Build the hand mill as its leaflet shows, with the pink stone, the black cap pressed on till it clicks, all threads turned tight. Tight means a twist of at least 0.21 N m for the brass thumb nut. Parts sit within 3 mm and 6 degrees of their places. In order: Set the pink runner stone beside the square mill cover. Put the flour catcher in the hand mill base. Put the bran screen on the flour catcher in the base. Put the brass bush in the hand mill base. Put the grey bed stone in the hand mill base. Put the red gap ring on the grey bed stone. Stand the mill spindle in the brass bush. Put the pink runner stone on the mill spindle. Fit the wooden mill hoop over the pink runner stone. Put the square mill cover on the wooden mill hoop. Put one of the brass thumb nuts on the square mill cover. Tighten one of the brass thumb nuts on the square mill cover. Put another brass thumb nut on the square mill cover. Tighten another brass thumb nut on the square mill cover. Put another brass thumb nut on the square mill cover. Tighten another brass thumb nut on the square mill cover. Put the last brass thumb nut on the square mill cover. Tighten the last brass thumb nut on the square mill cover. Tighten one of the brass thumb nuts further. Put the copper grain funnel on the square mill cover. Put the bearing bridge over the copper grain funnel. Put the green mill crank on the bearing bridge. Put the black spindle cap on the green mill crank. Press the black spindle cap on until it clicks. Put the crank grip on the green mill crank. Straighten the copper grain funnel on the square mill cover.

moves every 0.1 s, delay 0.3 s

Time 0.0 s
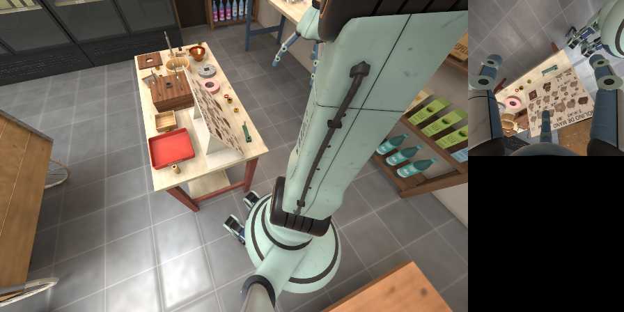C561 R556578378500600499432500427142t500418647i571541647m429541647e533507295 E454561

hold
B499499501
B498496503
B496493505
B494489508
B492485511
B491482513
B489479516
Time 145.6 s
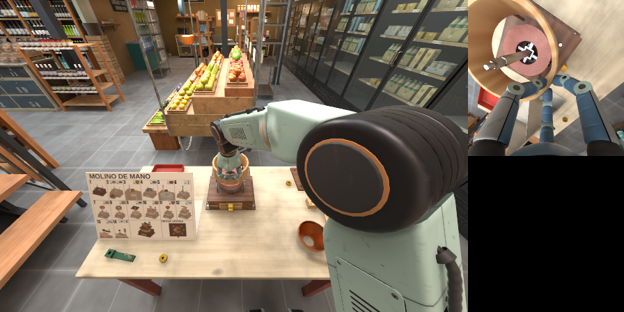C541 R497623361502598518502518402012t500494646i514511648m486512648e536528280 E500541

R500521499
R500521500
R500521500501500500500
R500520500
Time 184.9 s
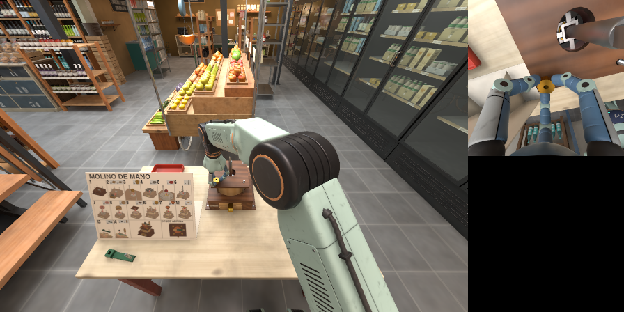C541 R482637364500600500569500428024t500481645i517510646m481510646e525545294 E500541

R501500500501448500500
R501500500501445500500
R500500500500444500500
R499500500500445499500t500498501i502501501m499501500
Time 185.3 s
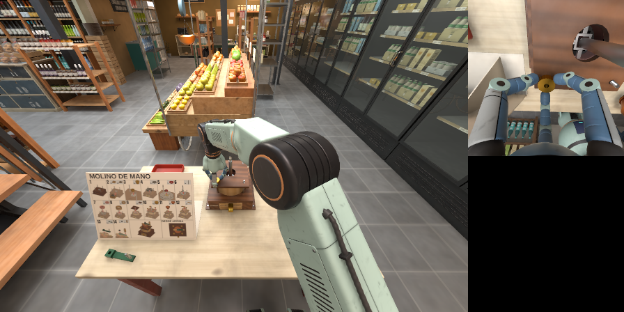C541 R481636364500600500593500464030t500478645i519512645m478511646e525545294 E500541

R500500500500445500500
R500500500500445500500t500497501i503501501m499502500
R501500500500445500500t500497501i503501501
R500500500500444500500
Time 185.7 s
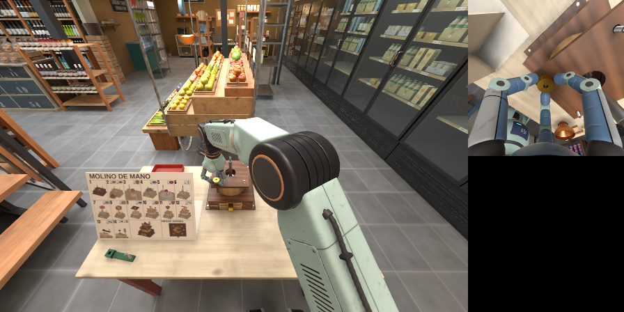C541 R481636364500600500589500546032t500477645i520512645m477511646e525544294 E500541

R500500500500445500500
R500500500500444500500t500499500
R500500500500444500500
R500500500500445500500i501500500
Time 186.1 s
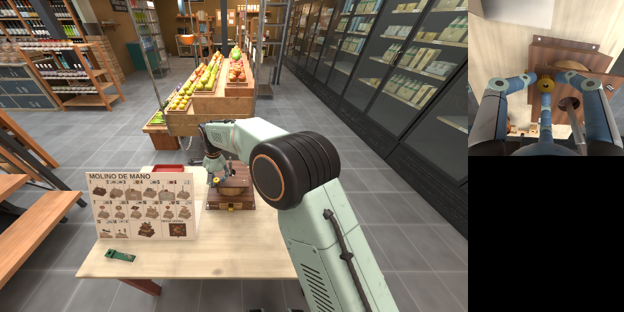C541 R482636364500600500526500597037t500474646i523513646m477513646e525544294 E500541

R500500500500446500500
R500500500500445500500
R500500500501445500500
R500500500501445499500
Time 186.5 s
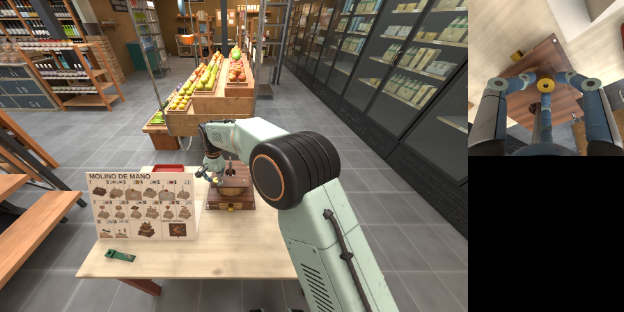C541 R482636364500600500446500584038t500473646i523513646m477513646e525544294 E500541

R500500500500445499500
R500500500500444500500
R500500500500445500500
R500500500500445500500
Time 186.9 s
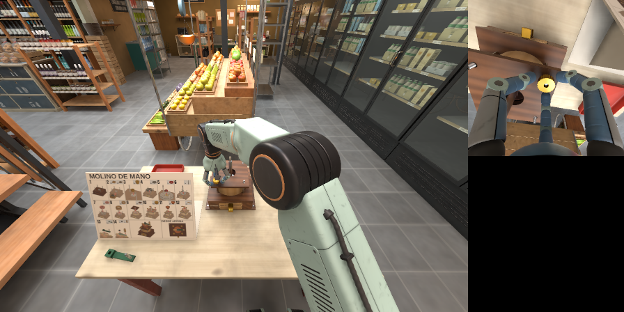C541 R482636364500600500401500516038t500473646i524513646m477513646e525544294 E500541

R500500500500445500500
R500500500500445500500
R500500500501445500500
R500500500501445500500
